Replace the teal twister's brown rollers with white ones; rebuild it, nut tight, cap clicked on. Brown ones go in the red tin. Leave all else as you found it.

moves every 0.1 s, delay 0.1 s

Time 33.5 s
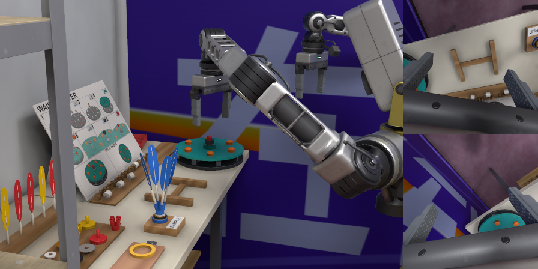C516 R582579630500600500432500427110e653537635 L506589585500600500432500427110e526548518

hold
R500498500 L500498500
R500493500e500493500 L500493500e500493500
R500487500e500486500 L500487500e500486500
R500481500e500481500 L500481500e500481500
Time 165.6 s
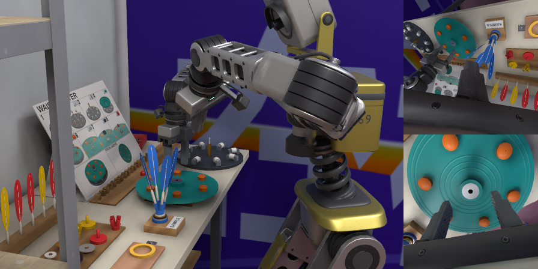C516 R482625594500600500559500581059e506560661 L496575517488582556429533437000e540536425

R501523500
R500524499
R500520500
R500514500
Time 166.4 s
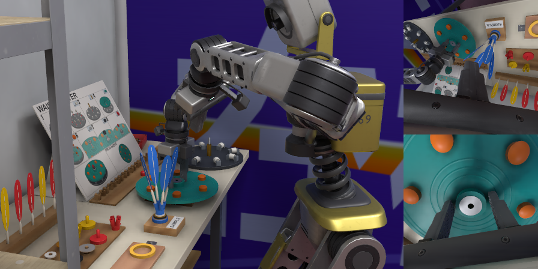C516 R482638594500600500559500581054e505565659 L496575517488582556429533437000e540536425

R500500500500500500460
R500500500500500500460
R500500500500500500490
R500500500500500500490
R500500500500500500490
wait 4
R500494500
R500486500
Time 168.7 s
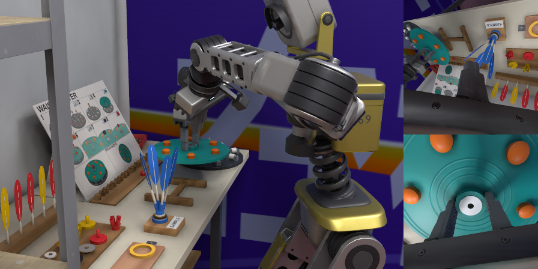C516 R492620627500600500559500581043e547559677 L496575518488582556429533437000e540536425

R513500543e544506499
R513500543
R513501542
R513501542
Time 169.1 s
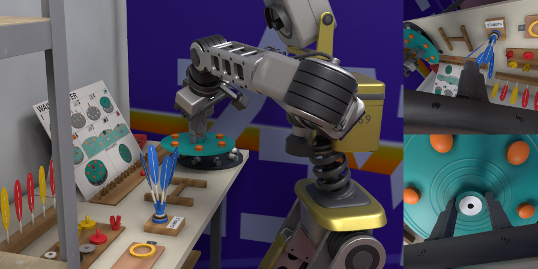C516 R498620646500600500559500581043e565561676 L496575518488582556429533437000e540536425

R513500541
R512500539e523503494
R510500534
R509500529
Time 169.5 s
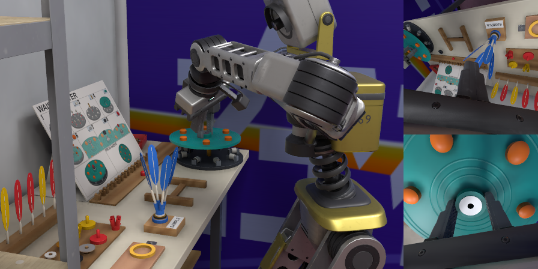C516 R504621664500600500559500581043e576562673 L496575518488582556429533437000e540536425

R507499522
R505499515500500500500
R502499508
hold
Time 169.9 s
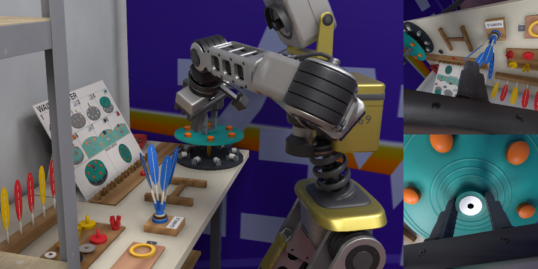C516 R507621672500600500559500581043e579561672 L496575518488582556429533437000e540536425

hold
hold
hold
R501504500
R501510500
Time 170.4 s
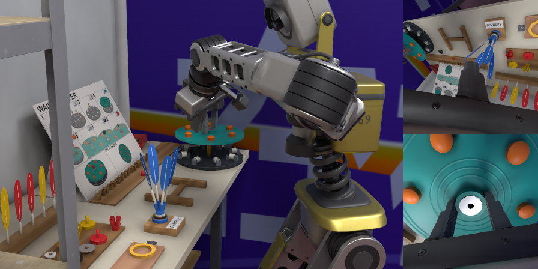C516 R506622673500600500559500581043e578561672 L496575518488582556429533437000e540536425

R500513500
R500512499e498504500
R500509499
R500507500
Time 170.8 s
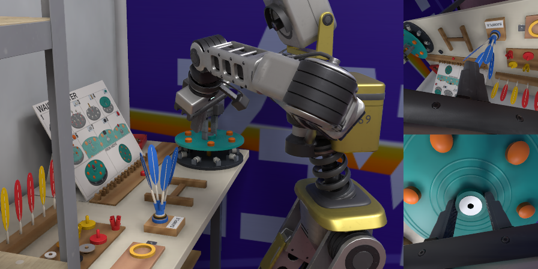C516 R507627672500600500559500581043e578562673 L496575518488582556429533437000e540535425

R500506500
R500505500
hold
hold
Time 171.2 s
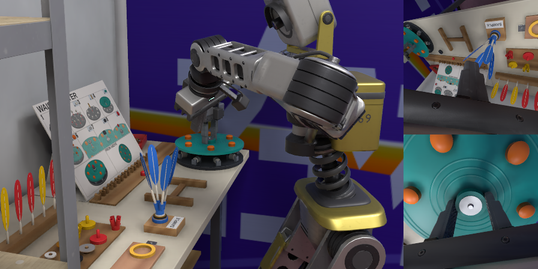C516 R507630673500600500559500581043e577562673 L496575518488582556429533437000e540536425

hold
R500503500
R500508500
R500509500
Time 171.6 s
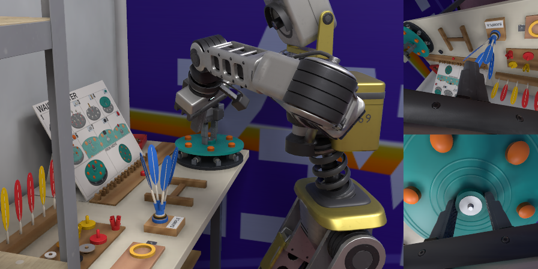C516 R507632673500600500559500581043e577562673 L496575518488582556429533437000e540536425

R500508500
R500504500
hold
hold
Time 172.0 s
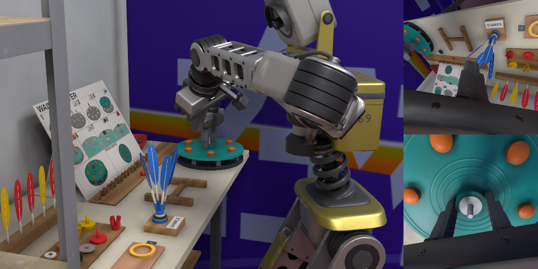C516 R507635673500600500559500581043e576561673 L496575517488582556429533437000e540536425

hold
R500501500500500500513
hold
hold
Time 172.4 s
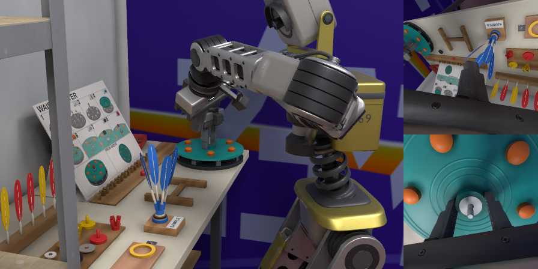C516 R506635673500600500559500581056e576561673 L496575517488582556429533437000e540536425

hold
hold
hold
R500488500
R500475500
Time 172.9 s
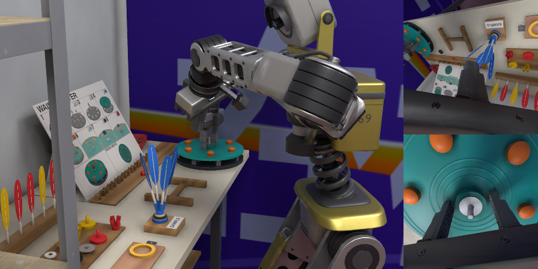C516 R507635673500600500559500581056e576561673 L496575518488582556429533437000e540536425

R500468499500499500500e506502498
R497469497500496500497e500502500
R485483489500481500500e487501504
R473498479500465499497e470500509
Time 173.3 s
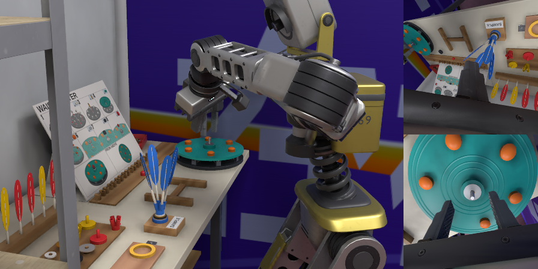C516 R504621670500600500548500588053e576562673 L496575517488582556429533437000e540536425

R466507473500456500500
R466510471500454500500
R465510471500453500500
R464512472500453500496
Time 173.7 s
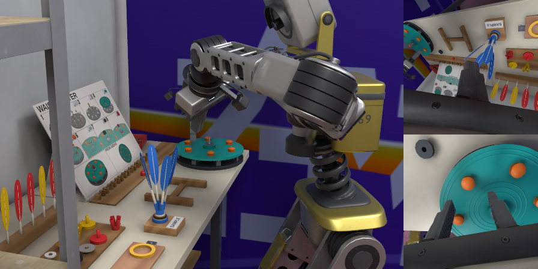C516 R489625658500600500482500598051e558560677 L496575517488582556429533437000e540536425

R465516472500453500500
R466519472499455500500
R472519477499463500500
R480515484500473501500
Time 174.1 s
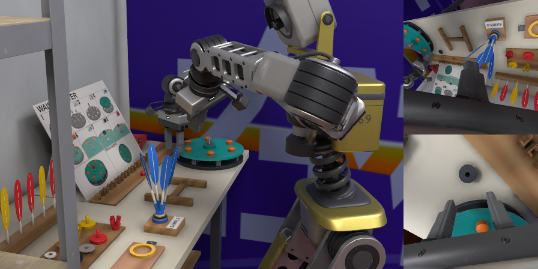C516 R474633647501600500426501567047e538560675 L496575517488582556429533437000e540536425

R490508492500485501500
hold
R500500500
hold
R500502500500501500495
